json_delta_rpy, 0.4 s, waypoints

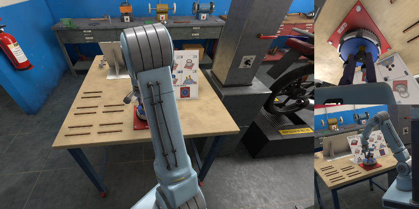R 490 -173 108, 1 0 -100, 88 47 1, 24. Head -40 42. Camera 4 131 611, 57 -48 -67, -64 -76 0

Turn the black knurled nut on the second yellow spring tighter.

{"arm": {"position": {"x": -7.8, "y": 6.4, "z": -1.1}, "rotation": {"roll": -0.3, "pitch": 0.3, "yaw": 52.1}, "grip": 0.21}, "head": {"pan": 0.2, "tilt": 0.0}}
